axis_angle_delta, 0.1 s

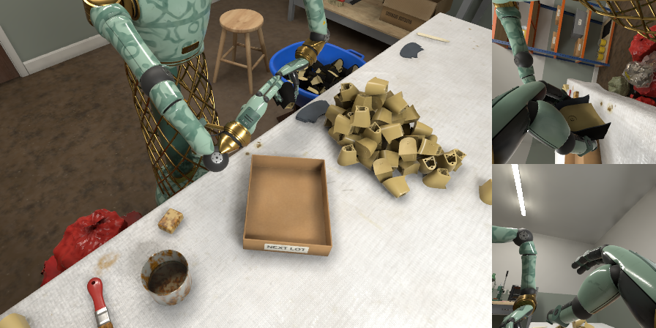R 436 -12 247, -41 89 -18, 43 36 83, 68, tips 13 -1 104, 18 80 105, 3 80 105. L 376 142 116, 39 -41 -83, 38 89 -26, 38, tips 13 -9 104, 18 -60 105, 4 -58 105. Camera 852 -473 716, -47 45 -76, 69 72 0

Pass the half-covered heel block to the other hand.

right position: 0.0 0.0 0.0; thumb: 0.0 0.0 0.0; index: 0.0 0.0 0.0; middle: 0.0 0.0 0.0
left position: 0.1 -1.2 3.0; rotation: -0.80 -0.12 -0.59 9.3; gripper: 2.3; thumb: 0.0 -0.8 -0.1; index: 0.0 0.5 -0.1; middle: 0.0 0.2 -0.1
